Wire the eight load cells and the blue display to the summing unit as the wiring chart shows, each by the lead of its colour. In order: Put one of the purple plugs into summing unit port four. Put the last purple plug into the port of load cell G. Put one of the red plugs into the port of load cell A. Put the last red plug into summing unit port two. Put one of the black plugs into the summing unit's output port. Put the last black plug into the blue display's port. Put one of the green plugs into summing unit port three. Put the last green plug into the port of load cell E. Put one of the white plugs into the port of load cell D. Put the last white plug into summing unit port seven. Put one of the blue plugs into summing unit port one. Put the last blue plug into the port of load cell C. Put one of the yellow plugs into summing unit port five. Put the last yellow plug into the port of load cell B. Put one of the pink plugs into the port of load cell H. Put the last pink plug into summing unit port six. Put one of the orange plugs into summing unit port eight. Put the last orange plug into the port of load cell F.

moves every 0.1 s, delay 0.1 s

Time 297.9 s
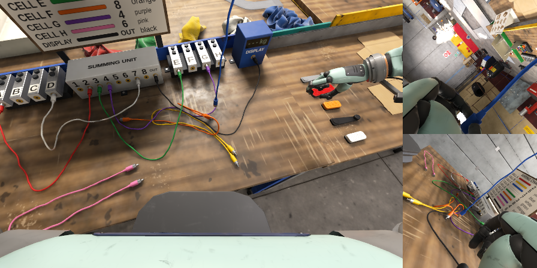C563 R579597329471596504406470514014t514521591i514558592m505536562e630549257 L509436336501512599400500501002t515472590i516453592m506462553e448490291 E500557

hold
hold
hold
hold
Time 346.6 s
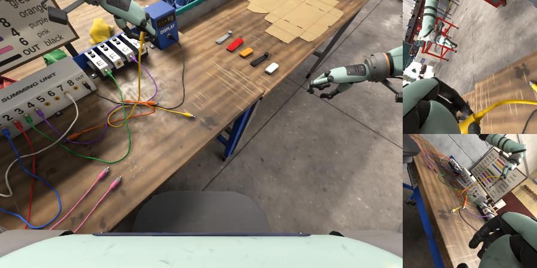C563 R579596329471595504406470514014t514521591i514558592m505536562e631548257 L463565349504594533401500514002t515472590i515452592m506463553e389534291 E500557

L494438502521494498500
L494438502520495498500
L494439501520496498500
L495443501518497499500
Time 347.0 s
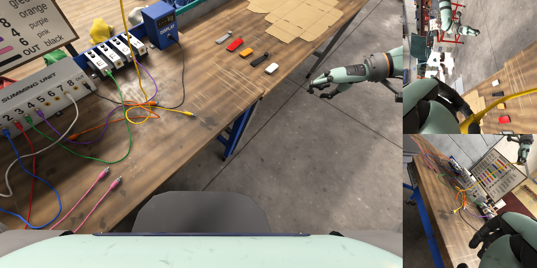C563 R579596329471596504406470514014t514521591i514558592m505536562e631548257 L461538352503579561400500505002t515472590i515452592m506463553e384525284 E500557

L497449500515498500500e501483493
L498452499514498499500e502485495
L498454499513498499500e503488497
L498455499512499500500
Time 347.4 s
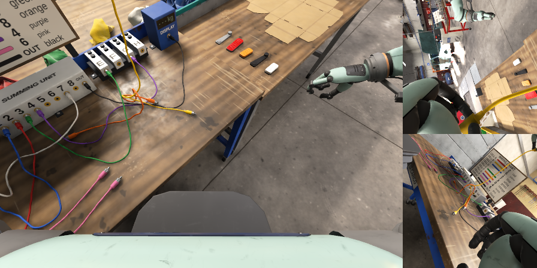C563 R579596329471596504406470514014t514521591i514558592m505536562e631549257 L460515353502563577400500502002t515472590i515452592m506463553e384518280 E500557

L498455498512500500500
L499455498512500500500
L499455498512500500500
L499455497512500500500
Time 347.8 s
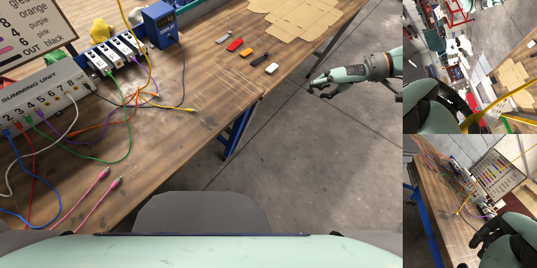C563 R579596329471596504406470514014t514521591i514558592m505536562e631548257 L459495353501549587400500502002t515472590i515452592m506463553e387513280 E500557

L499455497511500499500
L499455498511499499500
L499456498511499500500
L499457498510500500500
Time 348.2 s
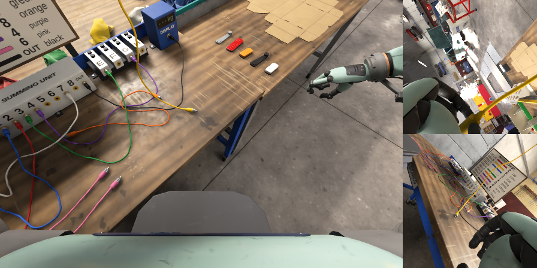C563 R579596329471596504406470514014t514521591i514558592m505536562e631548257 L459476353501534594400500501002t515472590i515452592m506463553e391508282 E500557

L499459498509500500500e513486502
L499467498507500500500t503482490i504519485
L499474497505500499500
L499478498504500499500
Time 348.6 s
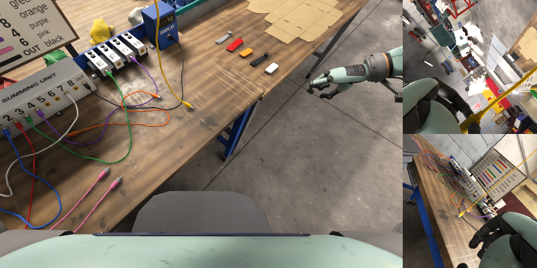C563 R579596329471596504406470514014t514521591i514558592m505536562e631549257 L459460353502523597400500502002t515472590i516452592m506463553e397502283 E500557

L498479498504499500500
L499479498504499500500
L499479498504500500500
L499479498503500500500
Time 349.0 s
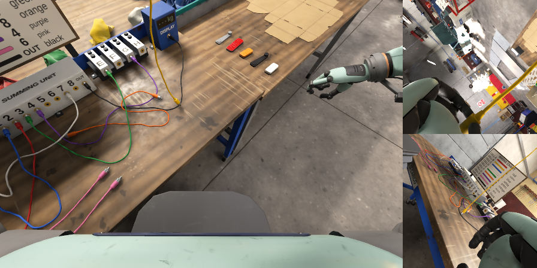C563 R579596329471596504406470514014t514521591i514558592m505536562e631549257 L459451353501518598400500501002t515472590i516452592m506463553e401498283 E500557

L499479498503500500500
L499479498503500499500
L498478498503500499500
L499479498503499500500
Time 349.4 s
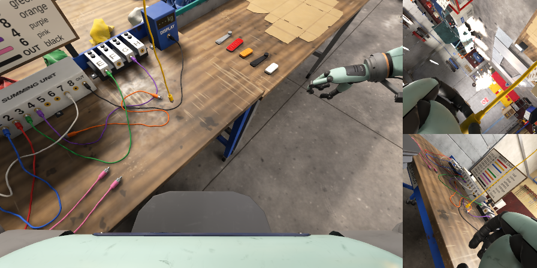C563 R579596329471596504406470514014t514521591i514558592m505536562e631549257 L459442353502515599400500502002t515472590i516452592m506463553e406494284 E500557

L499481498
L499488498502500500500
hold
hold
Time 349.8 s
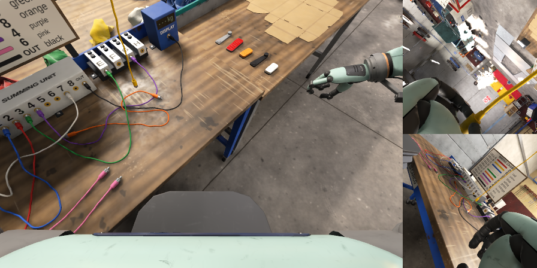C563 R579597329471596504406470514014t514521591i514558592m505536562e631549257 L459436353502512599400500502002t515472590i516452592m506463553e411490283 E500557

hold
hold
hold
L498498498
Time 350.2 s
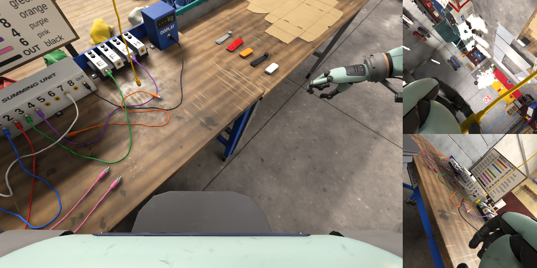C563 R579596329471596504406470514014t514521591i514558592m505536562e631549257 L459436353501512599400500501002t515472590i516452592m506463553e411490283 E500557

hold
hold
L499499498
hold
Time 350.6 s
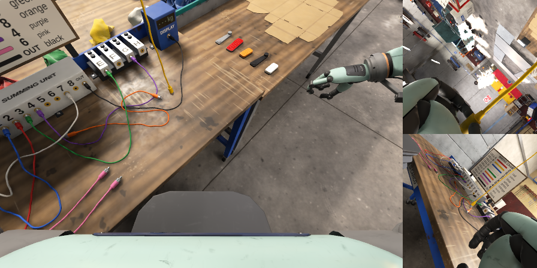C563 R579596329471596504406470514014t514521591i514558592m505536562e631549257 L459436353501512599400500501002t515472590i516452592m506463553e411490283 E500557

hold
hold
hold
hold
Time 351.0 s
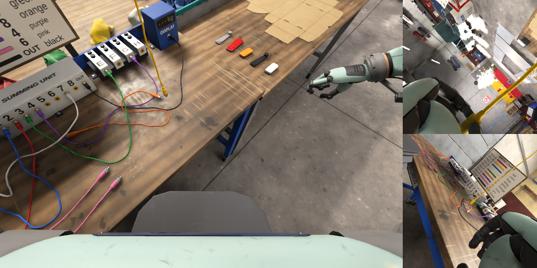C563 R579596329471596504406470514014t514521591i514558592m505536562e631549257 L459436353501512599400500501002t515472590i516452592m506463553e411490283 E500557

hold
hold
hold
hold
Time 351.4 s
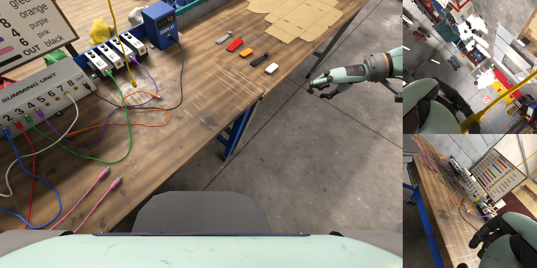C563 R579596329471596504406470514014t514521591i514558592m505536562e631549257 L459436353501512599400500501002t515472590i516452592m506463553e411490283 E500557

hold
hold
hold
hold
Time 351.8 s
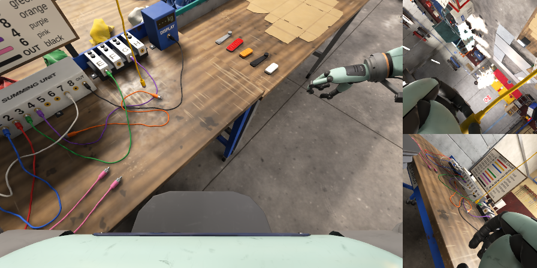C563 R579596329471596504406470514014t514521591i514558592m505536562e631549257 L459436353501512599400500501002t515472590i516452592m506463553e411490283 E500557

hold
hold
hold
hold
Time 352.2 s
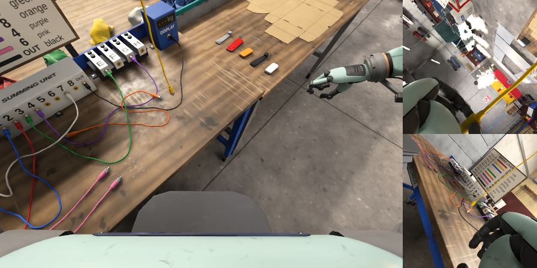C563 R579596329471596504406470514014t514521591i514558592m505536562e631549257 L459436353501512599400500501002t515472590i516452592m506463553e411490283 E500557

hold
hold
Li504519484
hold
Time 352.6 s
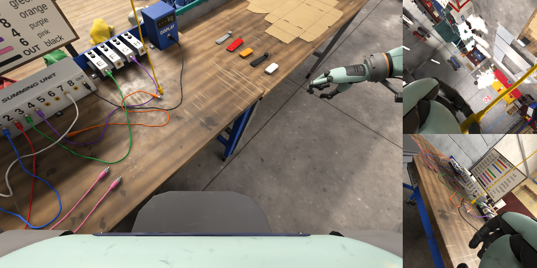C563 R579596329471596504406470514014t514521591i514558592m505536562e631549257 L459436353501512599400500501002t515472590i516452592m506463553e411490283 E500557

hold
hold
hold
hold
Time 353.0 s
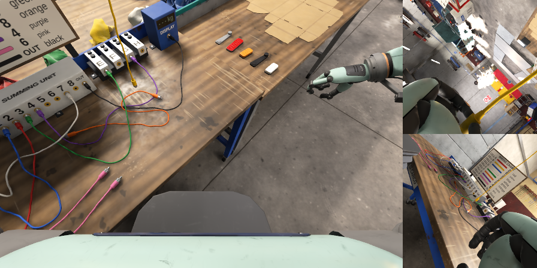C563 R579596329471596504406470514014t514521591i514558592m505536562e631549257 L459436353501512599400500501002t515472590i516452592m506463553e411490283 E500557

hold
hold
hold
hold
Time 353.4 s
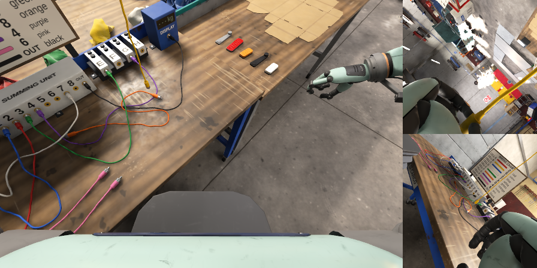C563 R579596329471596504406470514014t514521591i514558592m505536562e631549257 L459436353501512599400500501002t515472590i516452592m506463553e411490283 E500557

hold
hold
hold
hold
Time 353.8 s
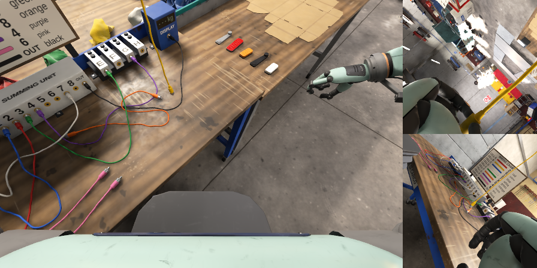C563 R579596329471596504406470514014t514521591i514558592m505536562e631549257 L459436353501512599400500501002t515472590i516452592m506463553e411490283 E500557

hold
hold
hold
hold
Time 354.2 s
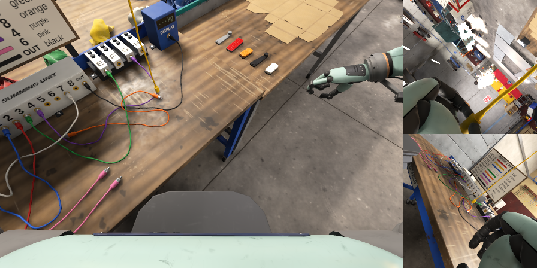C563 R579596329471596504406470514014t514521591i514558592m505536562e631549257 L459436353501512599400500501002t515472590i516452592m506463553e411490283 E500557

hold
hold
hold
hold
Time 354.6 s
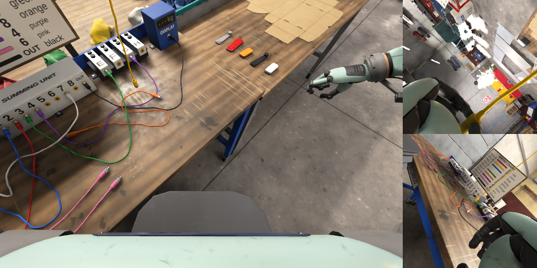C563 R579596329471596504406470514014t514521591i514558592m505536562e631549257 L459436353501512599400500501002t515472590i516452592m506463553e411490283 E500557

hold
hold
hold
L494498494500499500500
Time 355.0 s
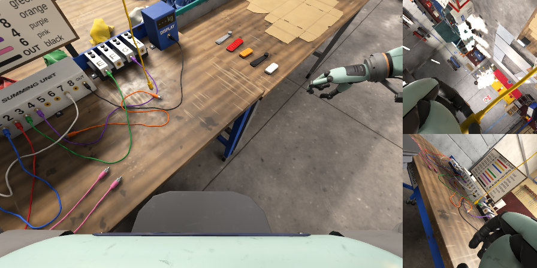C563 R579596329471596504406470514014t514521591i514558592m505536562e631549257 L459436353501512599400500501002t515472590i516452592m506463553e411490283 E500557

L490499489
L486499485500498500500t503482491
L482498482
L480498481500498500500
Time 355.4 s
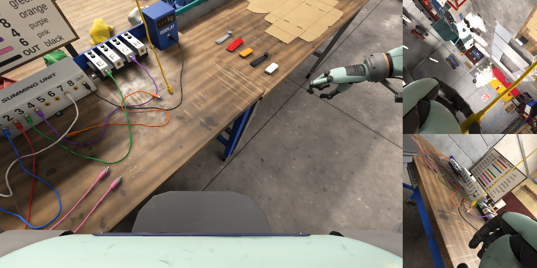C563 R579596329471595504406470514014t514521591i514558592m505536562e631549257 L455436348499512599400500499002t515472590i516452592m506463553e408491281 E500557

L480499480499497500500e484501487
L480499479499497500500
L478499477500498500500
L474499473500497500500
